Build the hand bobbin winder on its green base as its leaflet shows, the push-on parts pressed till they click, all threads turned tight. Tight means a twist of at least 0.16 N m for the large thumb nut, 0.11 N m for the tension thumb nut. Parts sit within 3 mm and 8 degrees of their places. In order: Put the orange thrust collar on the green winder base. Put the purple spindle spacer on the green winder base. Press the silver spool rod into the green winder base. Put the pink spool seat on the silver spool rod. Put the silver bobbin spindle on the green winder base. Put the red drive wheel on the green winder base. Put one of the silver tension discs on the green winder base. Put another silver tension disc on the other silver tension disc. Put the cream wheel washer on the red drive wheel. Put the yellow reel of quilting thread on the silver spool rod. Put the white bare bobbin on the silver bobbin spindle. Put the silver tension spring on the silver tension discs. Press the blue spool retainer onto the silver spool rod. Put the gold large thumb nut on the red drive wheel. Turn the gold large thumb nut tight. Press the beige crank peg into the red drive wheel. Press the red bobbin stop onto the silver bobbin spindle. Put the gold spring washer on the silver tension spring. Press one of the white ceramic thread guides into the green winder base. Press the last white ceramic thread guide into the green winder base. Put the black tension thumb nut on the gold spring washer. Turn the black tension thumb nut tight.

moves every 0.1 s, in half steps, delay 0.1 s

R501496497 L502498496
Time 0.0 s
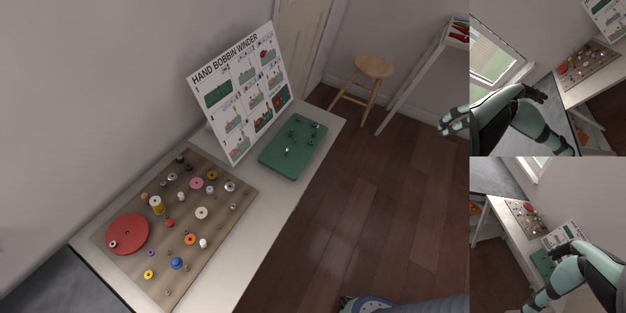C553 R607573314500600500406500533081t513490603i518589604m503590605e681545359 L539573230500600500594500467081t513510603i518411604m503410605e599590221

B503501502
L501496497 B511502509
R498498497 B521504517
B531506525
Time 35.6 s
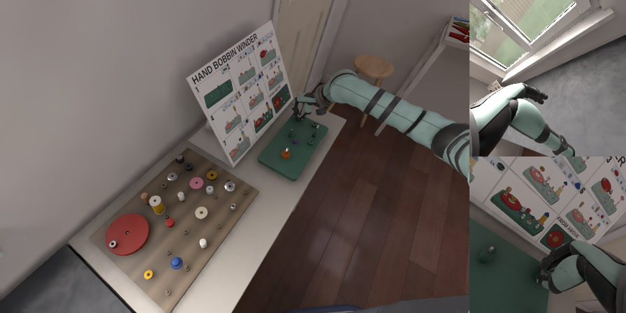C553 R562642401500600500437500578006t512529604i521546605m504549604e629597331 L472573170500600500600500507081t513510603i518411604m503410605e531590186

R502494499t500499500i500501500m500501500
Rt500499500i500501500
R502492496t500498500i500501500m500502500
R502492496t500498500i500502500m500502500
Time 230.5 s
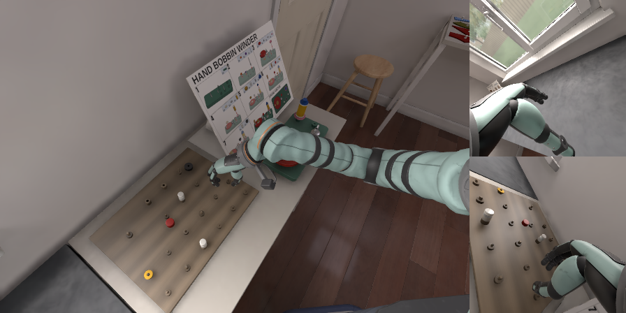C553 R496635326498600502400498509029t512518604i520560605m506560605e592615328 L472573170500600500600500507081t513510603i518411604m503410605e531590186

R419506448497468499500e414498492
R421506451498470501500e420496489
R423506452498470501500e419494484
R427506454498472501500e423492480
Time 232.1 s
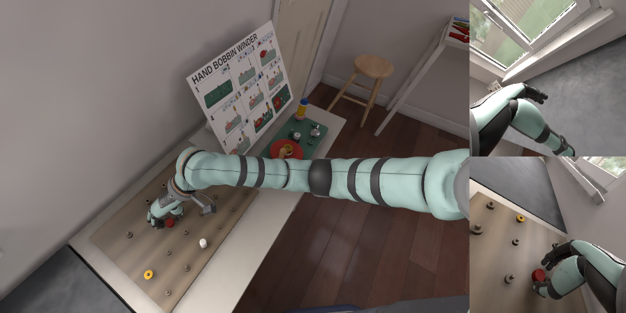C553 R463646305500600500406500466029t512518604i520560605m506560605e556614319 L472573170500600500600500507081t513510603i518411604m503410605e531590186

hold
hold
hold
Rt500505501i500495501m500495500
Rt500510501i500491501
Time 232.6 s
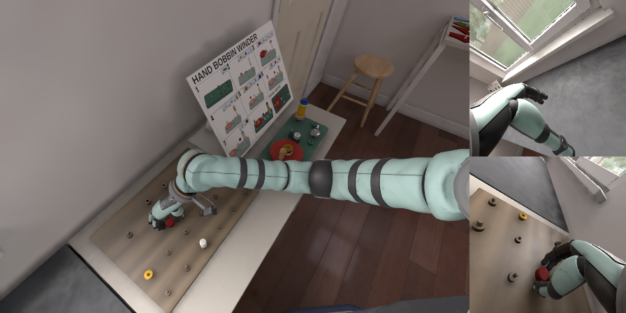C553 R463648305500600500406500466029t512519604i520560605m506560605e556614318 L472573170500600500600500507081t513510603i518411604m503410605e531590186

Rt500504500i500495500m500495500
Rt500505500i500495500m500495500
Rt500503499i499496499m499499499
Rt501508498i499495499m499498499
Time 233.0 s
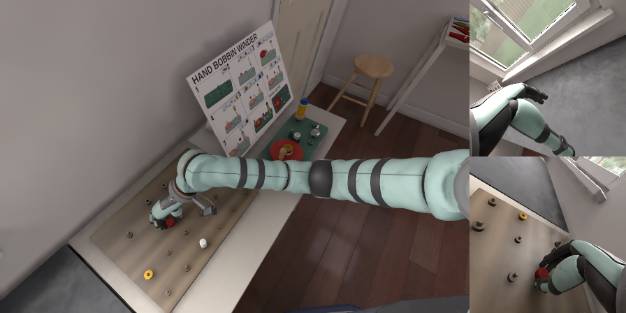C553 R463648305500600500406500466017t512524605i521553606m506554606e557614318 L472573170500600500600500507081t513510603i518411604m503410605e531590186

R502484499t501509498
R505464501t501508498
R520450514500506500500t501505499
R543444535500514500500
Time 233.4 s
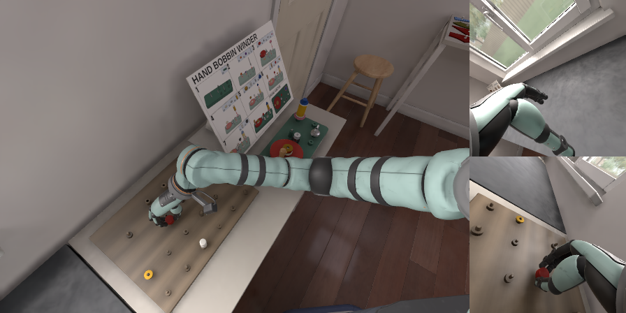C553 R464643306500600500406500467016t512526605i520553606m505555605e556613320 L472573170500600500600500507081t513510603i518411604m503410605e531590186

R562452552500518500500t500506499e552496534
R576470562500522500500t500507498i499495499m500497499e566500531
R580486567500524500500e576500527
R581490568499524498500e579498524
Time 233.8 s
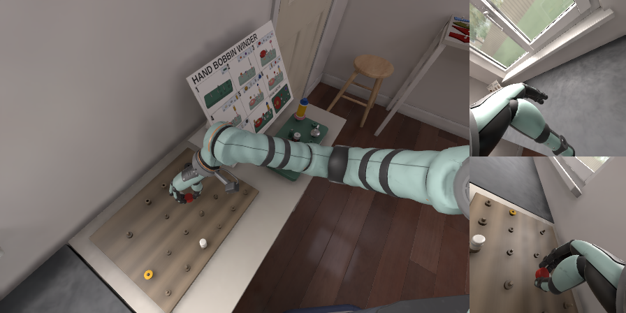C553 R478635318499600500402499482016t512526605i520552606m505555605e568612327 L472573170500600500600500507081t513510603i518411604m503410605e531590186

R583492567499522498500i499495498
R583492567502522499500
R583490567502522499500
R583490567499520498500e574490503
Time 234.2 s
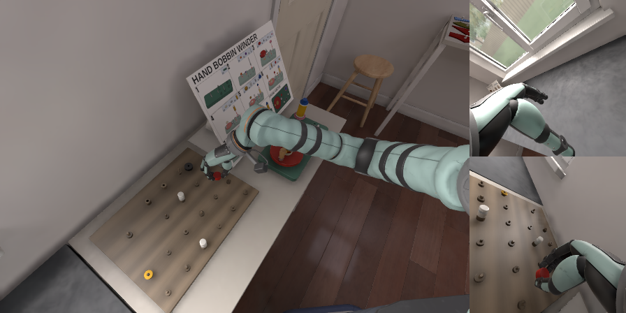C553 R495633334499600500400499499015t512525604i520552606m505555605e586611332 L472573170500600500600500507081t513510603i518411604m503410605e531590186

R585492566499520498500e571492498
R585492566502520499500e571488498
R585492566502518499500e569486495
R586492564500518500500e564486491
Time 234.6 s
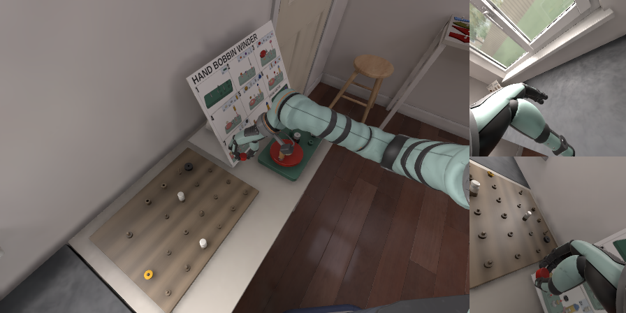C553 R513632350499600500401499514015t512525604i520552606m505555605e603609333 L472573170500600500600500507081t513510603i518411604m503410605e531590186

R586492564502516499500e558484489
R587490565501516497500e554484489
R586490564499516498500
R586492564500514500500
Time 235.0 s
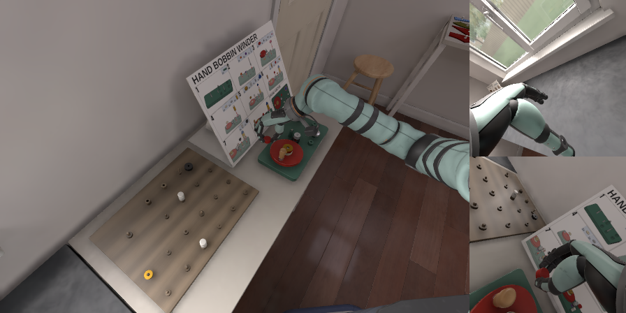C553 R531630365500600499403500526015t512525604i520552605m505555605e617605331 L472573170500600500600500507081t513510603i518411604m503410605e531590186

R584494560502514499500
R580502558502512499500e529494486
R564510546502510499500
R542522529
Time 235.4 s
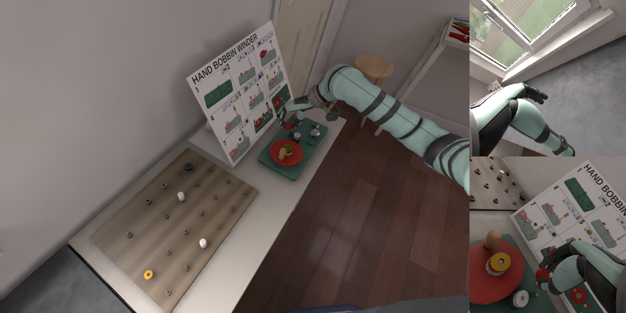C553 R549631379499600500406500535015t512525604i520552605m505555605e626602328 L472573170500600500600500507081t513510603i518411604m503410605e531590186

R520520514502504499500
R506508503
Ri499497499
R502496496500500500500t501505499
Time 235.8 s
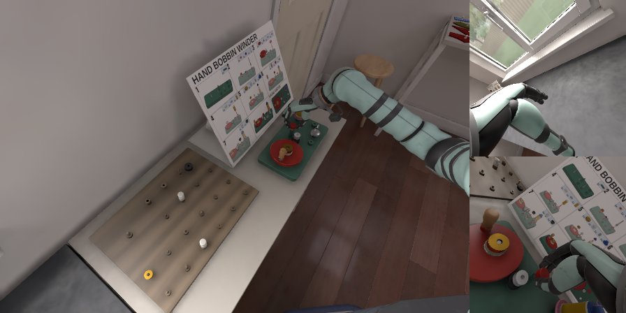C553 R552635382500600500407500537015t512525604i520552606m505555605e627603326 L472573170500600500600500507081t513510603i518411604m503410605e531590186

R503496498
R502496499
R501498497t501506499m501498499
R501500495
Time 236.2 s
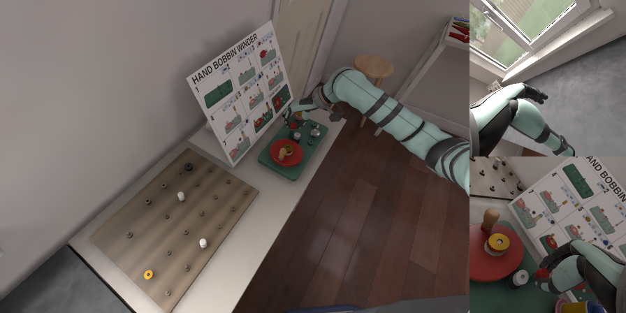C553 R552635382500600500407500537016t512525605i520552605m505555605e627603326 L472573170500600500600500507081t513510603i518411604m503410605e531590186

R501502495
R502504496
R502504496
R502506499
